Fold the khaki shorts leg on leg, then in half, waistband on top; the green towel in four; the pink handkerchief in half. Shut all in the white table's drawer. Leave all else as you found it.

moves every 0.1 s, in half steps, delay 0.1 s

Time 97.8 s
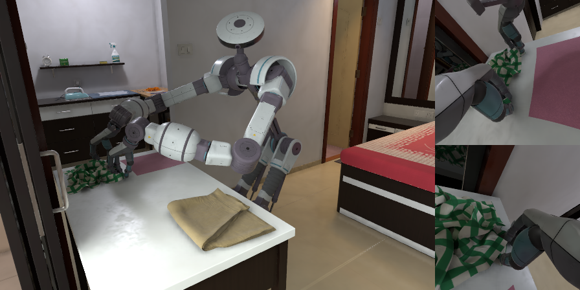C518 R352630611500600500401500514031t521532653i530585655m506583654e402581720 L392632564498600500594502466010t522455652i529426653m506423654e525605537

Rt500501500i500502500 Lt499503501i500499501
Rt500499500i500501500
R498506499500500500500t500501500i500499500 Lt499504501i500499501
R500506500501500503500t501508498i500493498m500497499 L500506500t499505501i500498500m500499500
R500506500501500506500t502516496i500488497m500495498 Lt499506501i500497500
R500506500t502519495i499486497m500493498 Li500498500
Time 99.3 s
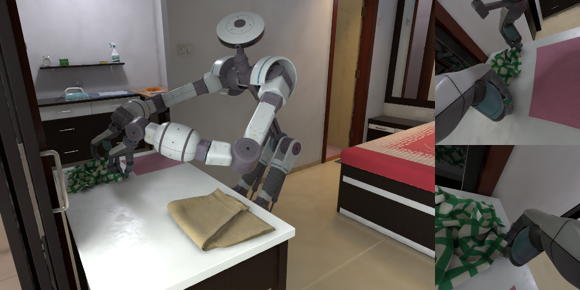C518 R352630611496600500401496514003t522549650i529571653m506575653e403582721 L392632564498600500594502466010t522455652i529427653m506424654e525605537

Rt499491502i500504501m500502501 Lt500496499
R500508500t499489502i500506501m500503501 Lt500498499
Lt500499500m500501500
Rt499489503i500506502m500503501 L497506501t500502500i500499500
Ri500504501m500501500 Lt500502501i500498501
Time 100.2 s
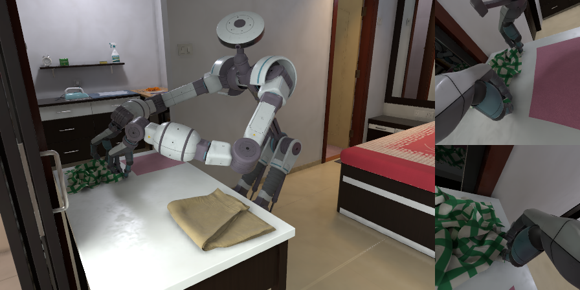C518 R352630611497600500401497514013t522543652i529578654m506577654e403581721 L392632564498600500594502466007t522454652i529428654m506426654e525605538

Rt501512496i500492497m500495498 L497508501t500496499i500503499m500502499
Rt501508498m500497499 Lt501491497i500506498m500503499
Rt501512496i500493497m500496498 Lt502484494i500510496m500505498
R500506500t501512496i500492497m500497499 L497506501t502484494i500510496m500505498
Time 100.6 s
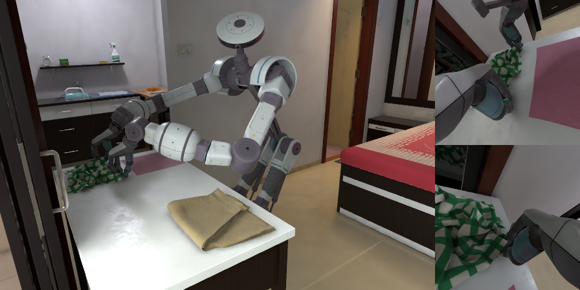C518 R352630611497600500401497514000t522551650i530570652m506571652e403582721 L392632564498600500594502466002t522451651i529431653m506427653e525605538

Rm500497499 Lt502484494
Rt501509497i500492498
Rt500507498i500493499m500499501
R497508501t500505499i500494499m500500501 Lt501485495
Rt500503499i500496499m500501501 L498508499t501486495i499509497m500503499
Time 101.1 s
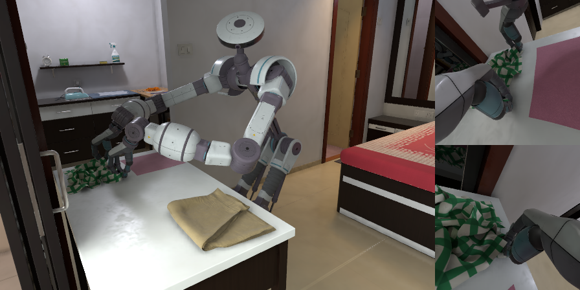C518 R352630611496600500401496514000t522552650i530569653m506568652e403582721 L392632564498600500594502466000t522450651i530430653m506429652e524605538

R500508500t500501500i500498499m500501501 Lt501487495
Rt500498501i499499500m500502501 Lt501488496i500509497
Rt500497501i499500500m500502501 Lt501490497i500508498m500502500
Rt500500501i499498500m500500501 Lt501485494i500511496m500503499
L497508501t501484494i500512496m500504499
R499508502t501506498i500494498m500497499 Lt502483493
R499508502t502513495i500489496m500495497
Rt502516494i500487495m501494497 L497506501i499512495m501504498
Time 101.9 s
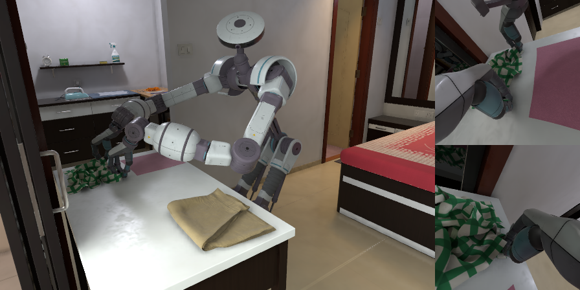C518 R352630611496600500401496514000t522552651i529570654m506569654e403582721 L392632564498600500594502466000t523450651i530430654m506430653e524605538

R501506503t502516494i500487495 Lt501482493
R502508501 L497508501
Ri499487495
Rm500497499
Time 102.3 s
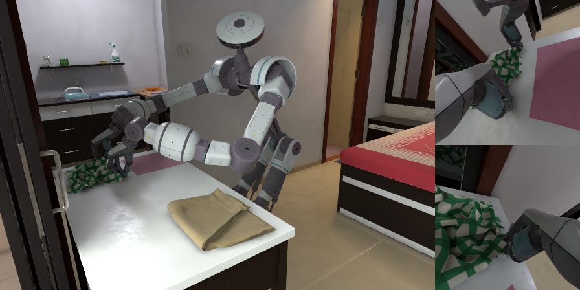C518 R352630612496600500401496514000t522556650i531569654m507565652e403582722 L391632564498600500594502466000t523450651i530430653m506431653e524605538

L497506501
R500506500
Ri499486495
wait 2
R500506500501498498500t503514494 L500504500
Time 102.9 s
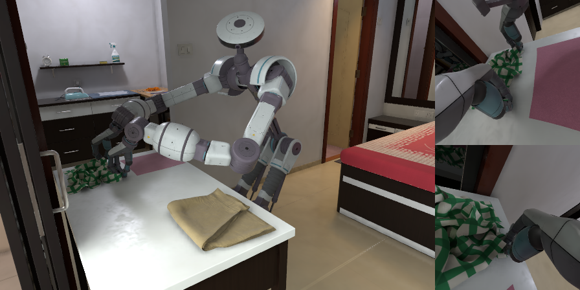C518 R352630612496600500401496514000t521556650i530569654m506564652e403582722 L391632564498600500594502466000t523450651i530430653m506431653e524605538

R500502500 L500502500
R502498501501496498500 L498496499
R501490503501496498500 L498490499499502497500
R498482503501494498500 L499482497
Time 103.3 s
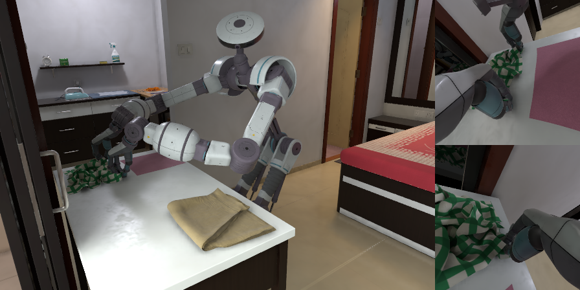C518 R353630612497600501401497512000t521556650i530568654m506564652e403581722 L391632564498600500594502466000t523450651i530430653m506431653e524605538

R498474503501492498500 L501476498
R501472503499490497500 L503474495500502500500
R499468502499490497500 L503470495498504499500m500503499
R499468502499488497500 L503468492499504497500
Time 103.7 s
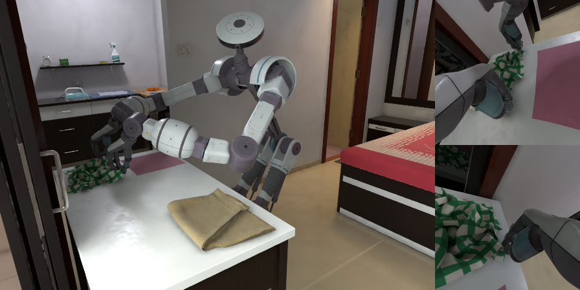C518 R352625613498600501400498506000t520556650i530568654m506564652e402579724 L392627563499600500594501465000t523449651i530430654m506432652e523603537

R500468500498484499500 L503466492501506498500
R500468500500482500500e495478518 L502468489501506498500
R498466499500480500500 L504466488500508500500
R497464498501478498500 L502466482500508500500
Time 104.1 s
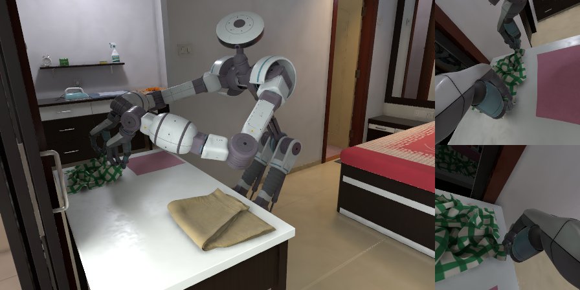C518 R352618613498600501400498495000t521556650i530568654m506564652e401576727 L392620562500600500592500461000t523449651i530430654m506432652e521599535

R497466498499478497500 L502466480500508500500
R498464496498478499500 L503466478500508500500
R496466495498478499500 L504466476500508500500
R496464495500478500500 L503464471500506500500
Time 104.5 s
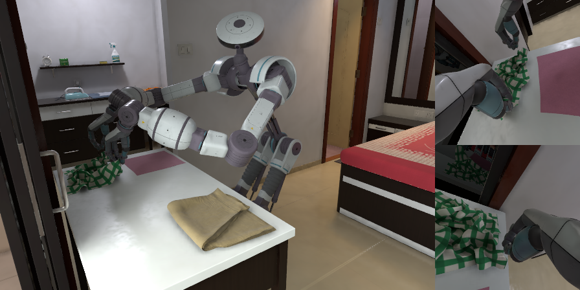C518 R352611612499600500402499480000t521557650i530567654m506564652e401572730 L393613557500600500590500456000t523449651i530430654m506432652e520596534

R495464494500480500500 L503462468500506500500
R497470493500484500500t501493504i500500501m499502503 L503470471500506500500
R498484496498490499500t501495504i500498501m499500503e498486503
Ri500497501 L501498496i500513495
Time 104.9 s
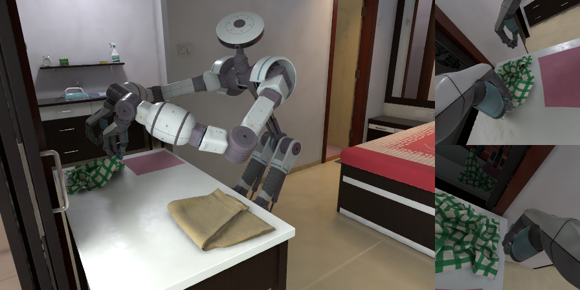C518 R351604611499600501406499467000t521555651i530568654m506565653e400569731 L393607552500600500588500452000t523449651i530430654m506432652e520591532

R499502502500500500500t501502500i499496499m500499500
R500502500t502510497i499492497m501496498
Rt501507498i500494498m501498499
Rt501503499i500496499
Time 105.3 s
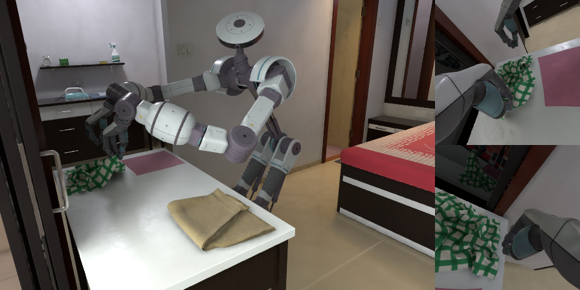C518 R351604611499600500406500467000t521553653i530566655m506564654e400568732 L393607552500600500588500452000t523449651i531430654m506433652e520591531

Rt501501499i500497499m499500500
Rt501501499i500498499m499500500
hold
Rt501503499i500497499m500499500
hold
R502502501500498500500
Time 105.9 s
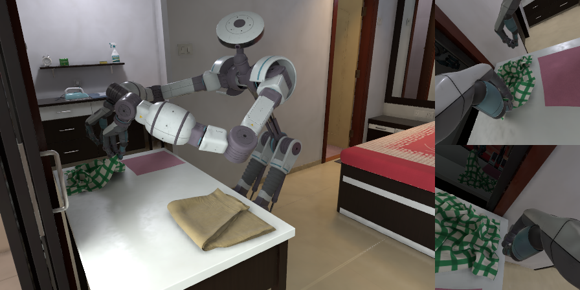C518 R351604611499600500406500467000t521552653i530566655m505564654e400568732 L393607552500600500588500452000t523449651i531430654m506433652e520591531

R502502501500496500500
R503504502500490500500i500498499m501500499
R505506503500484500500t501499500i500501500m500503500
R508510506500476500500t500497500i500502500m500504500
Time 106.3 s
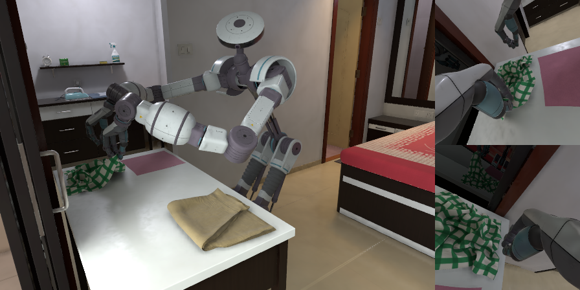C518 R351605611499600501407499462000t521552653i530566655m506563654e400568732 L393607552500600500588500452000t523449651i531430654m506433652e520591531

R511514505497470501500t500492500i500506500m500508501
R511516505497466501500t500496500i500502500m500503500
R510518507498464499500t501495500i499504500m500505500
R508518506498464499500m500502500
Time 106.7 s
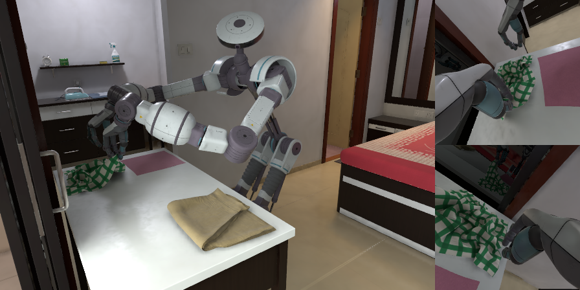C518 R353608612499600500417499444003t521546653i530570655m506570654e401569738 L394607552500600500588500452000t523449651i531430654m506433652e520591531

R508524506498464499500t501495500i500505500m500506500e507500529
R507524505497464501500t500498500i500503500m500502500
R505524503497462501500t500495500i500505500m500505500
R505526503498466499500t500498500i500502500m500502500
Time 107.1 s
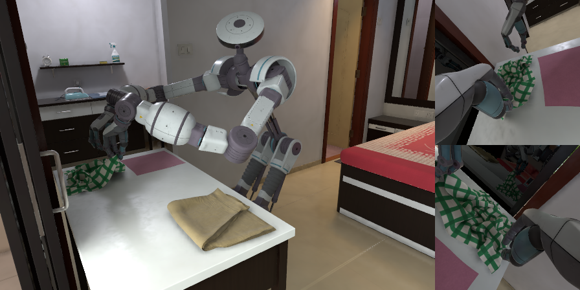C518 R355612613498600499435498424011t522542653i530574655m506574654e402570743 L393607552500600500588500452000t523449651i531430654m506433652e520591531

R503528502498474499500t500494500i500505500m500505500
R503528499500480500500t500493500i500507500m500507500
R502532501500486500500t500490500i500510500m500510500
R502534501500492500500t500489500i500511500m500511500
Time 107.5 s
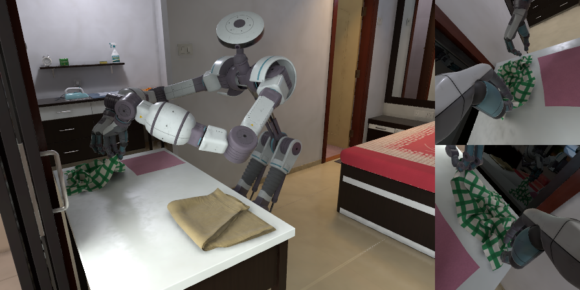C518 R356618613499600499449498414024t521536653i530580655m506580654e403572745 L393607552500600500588500452000t523449651i531430654m506433652e520591531

R502536501500494500500
R501534498500494500500
R500532500498494499500
R500528500500496500500e502504501
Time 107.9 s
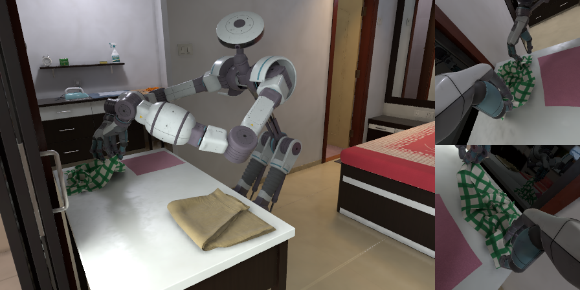C518 R356625613499600499454498411042t521527653i530590655m506590654e404574745 L393607552500600500588500452000t523449651i531430654m506433652e520591531

R500518500500498500500
R500510500500498500500
hold
hold
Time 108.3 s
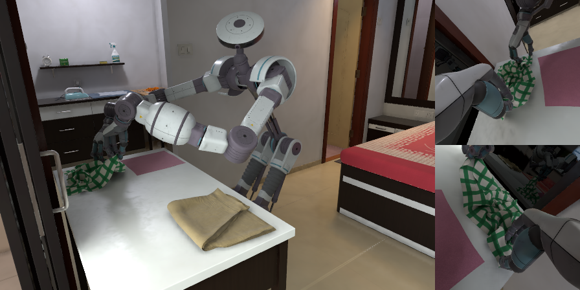C518 R356628613499600498455498411043t521526653i530590655m506590654e405575745 L393607552500600500588500452000t523449651i531430654m506433652e520591531

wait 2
R500504500
R500506500
R500508500
R500508500
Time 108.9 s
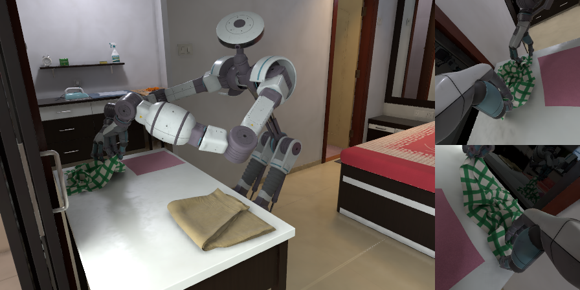C518 R356629613499600498455498411043t521526653i530590655m506590654e405576745 L394607552500600500588500452000t523449651i531430654m506433652e520591531

R500508500
R500508500
R500508500
R500508500t500502501i500498500m500498501
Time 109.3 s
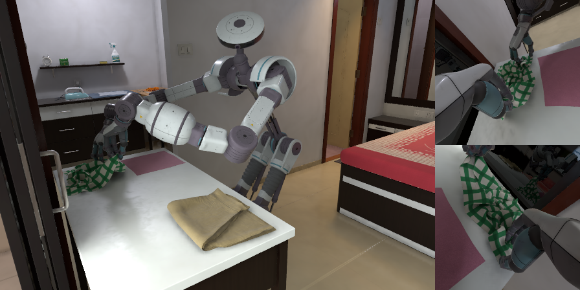C518 R356630613499600498455498411043t521526653i530590655m506590654e405576745 L394607552500600500588500452000t523449651i531430654m506433652e520591531

Rt501507499i500495499m500498500
R500510500t502518497i500489498m500495499
R500510500t502525494i500485497m500492498
Rt502525493i500484496m501491498
Rt501515496m500493499
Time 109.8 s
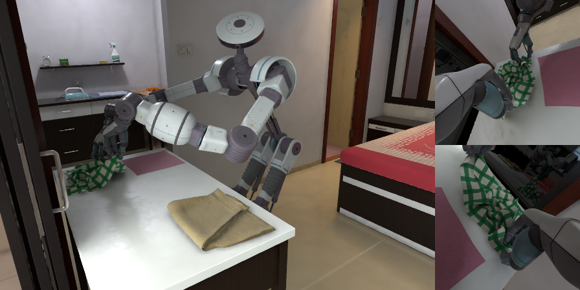C518 R356630613499600498455498411021t523541651i530580653m506585653e405576745 L394607552500600500588500452000t523449651i531430654m506433652e520591531

Rt500502500i500497500
Rt499494503i500502501m500499501
R500506500t499491504i500503502m500500502
R500508500t499491504
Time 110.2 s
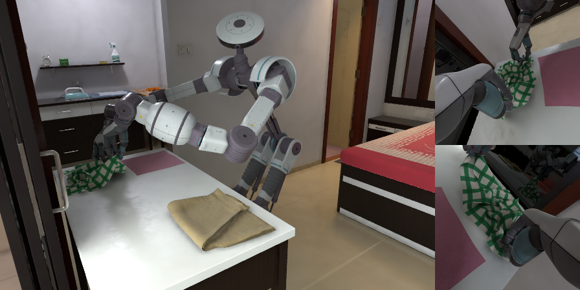C518 R356630613499600498455498411004t523551648i530572652m506578652e405576745 L394607552500600500588500452000t523449651i531430654m506433652e520591531

Ri500503502
R501510503t499495501
R501510503t499495501
Rt499493502i500503501m500503502
Rt499491502i500506501m500505502
Rt499490502i500507501m500506502
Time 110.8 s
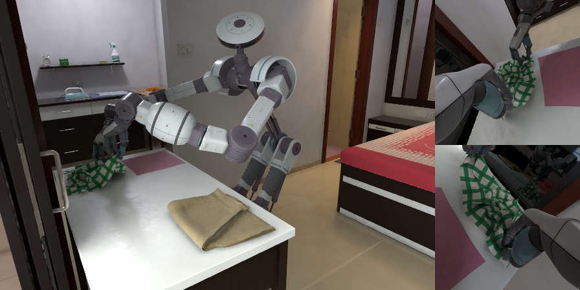C518 R356630613499600498455497411013t522543651i530576654m506578653e405576745 L394607552500600500588500452000t523449651i531430654m506433652e520591531

R501510503t499489501i500507500m500506501
Rt500489501i500505500m500506501
R499510502t500490501i500504500m500505501
Rt500491502i500501501
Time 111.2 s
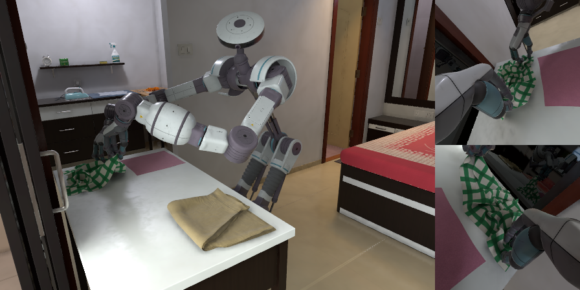C518 R356630613499600498455498411025t521536652i530583654m506582654e405576745 L394607552500600500588500452000t523449651i531430654m506433652e520591531

R500508500t500498501i500498500m500500501
Rt500502500i500499499
Rt501514497i500492498m500496499
Rt502524493i500486496m500492497
Rt503531489i499481494m500490496
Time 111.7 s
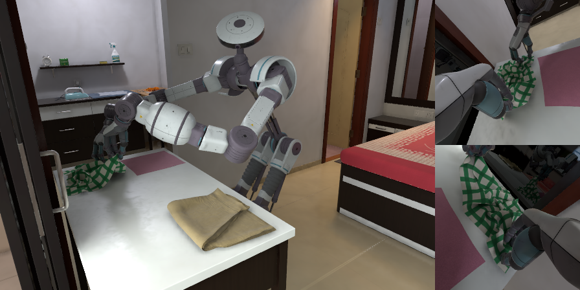C518 R356630613499600498455498411026t522536652i530582654m506582654e405576745 L394607552500600500588500452000t523449651i531430654m506433652e520591531

Rt503523491i499485495m500491498
R501504503t501513495i500491497
R501506503t501509497i500492498m500498501
Rt501506499i500493499
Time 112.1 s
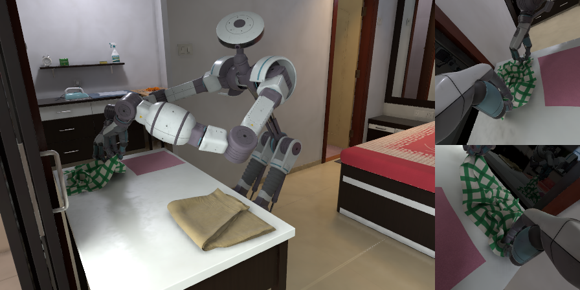C518 R356630613499600498455498411000t523554648i529572651m506572651e405576745 L394607552500600500588500452000t523449651i531430654m506433652e520591531

R500508500t500500501i500496500m500501501
Rt499497502i500498500m500501501
Rt499495503i500500501m500501502
hold
Rt499494502i500502501m500503502
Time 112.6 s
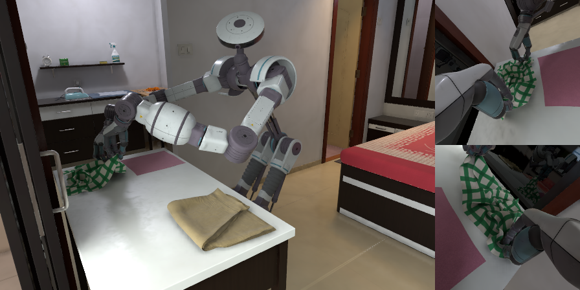C518 R356630613499600498455497411000t522552650i529572653m506572652e405577745 L394607552500600500588500452000t523449651i531430654m506433652e520591531

Rt499490503i500503502m500503502
R499510502t499489503m500504502
R499510502t499493503i500501501m500501502
R499510502t500501500i500498499
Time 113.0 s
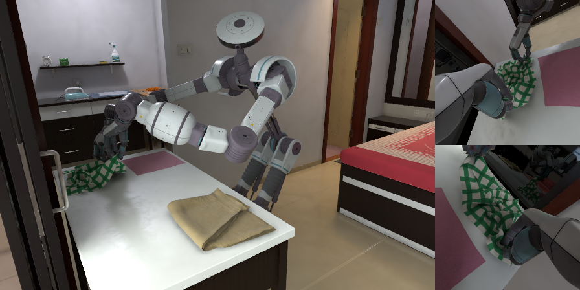C518 R356630613499600498455498411006t522547652i529573655m506573654e405576745 L394607552500600500588500452000t523449651i531430654m506433652e520591531

Rt501508498i500493498m500497500
R499510502t501512496i500491497m500496498
Rt502515495i500490497m500495498
Rt502517494i500489496m500495498
Rt503524490i499484493m500493497
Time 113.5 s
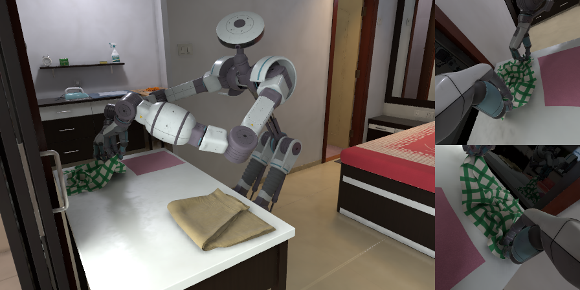C518 R356630613499600498455498411000t522551651i530569653m506571653e405576745 L394607552500600500588500452000t523449651i531430654m506433652e520591531

Rt503527488i499482492m501492497
Ri499481492m501491497
hold
Rt504527487
Rt504528487i500480491m500491496
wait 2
Ri500479491
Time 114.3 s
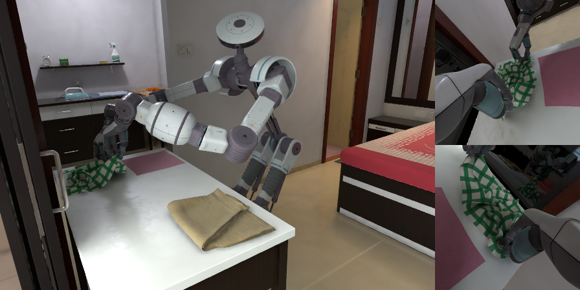C518 R356630613499600498455498411000t522552651i529570654m505569653e405576745 L394607552500600500588500452000t523449651i531430654m506433652e520591531

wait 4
Ri496481492
hold
hold
R500504500
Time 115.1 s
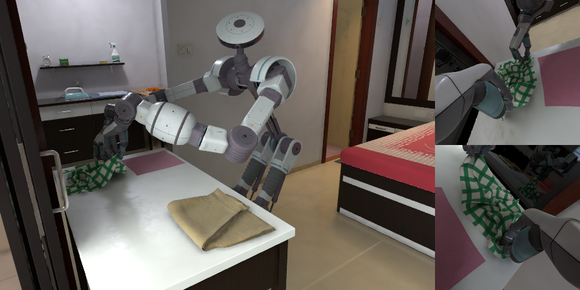C518 R356630613499600498455498411000t521553651i531568654m505568653e405576745 L394607552500600500588500452000t523449651i531430654m506433652e520591531

R500500500t504528487i498480491m501492496
R500496500 L498500499
R500488500501498498500
R498482499m501491496 L499496497500502500500
R498474499 L499496497
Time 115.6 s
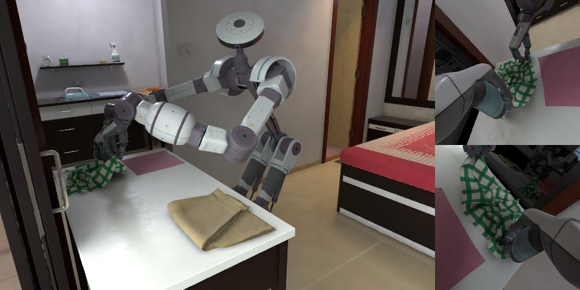C518 R356629613499600499456498410000t521553651i531568654m506568653e405576745 L393607552500600500588500452000t523449651i531430654m506433652e519591531

R499472497500498500500 L499494494
R498468496 L499496494500502500500
R498468496500496500500 L500494493
R498466496 L500492493500504500500
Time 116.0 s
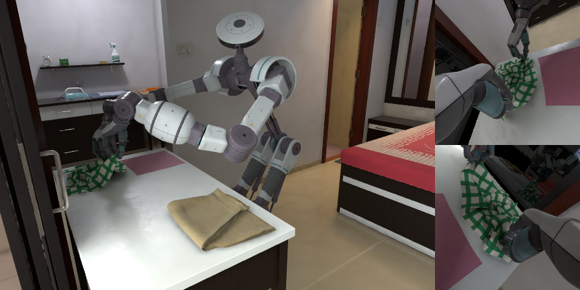C518 R356624613500600499457498410000t521553651i531568654m506568653e404574745 L393606551500600500587500451000t523449651i531430654m506433652e519590531

R499466494501496498500 L501490491
R497462493500496500500 L500486490500504500500
R497462493500496500500 L499486487500504500500
R497462491500496500500e492478490 L500482486500504500500
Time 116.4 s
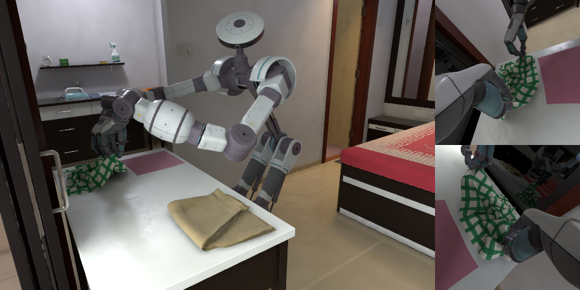C518 R355616612500600499459499409000t521553651i531568654m506568653e403572743 L393604549500600500586500449000t523449651i531430654m506433652e519589531

R497464491503494499500 L501484484500504500500
R495460489 L502480482
R496462488501496498500 L502480480500504500500
R495458487500496500500 L501476477
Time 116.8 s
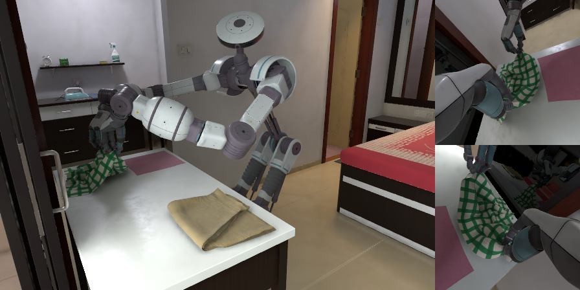C518 R355609610500600500462500407000t521553651i531568654m506568653e401568741 L394600546500600500585500447000t523449651i531430654m506433652e518586530

R494458488500494500500 L501474477500504500500
R494458488 L503474475
R493456485500496500500 L504472473498504499500
R492456483500496500500 L505470472498504499500
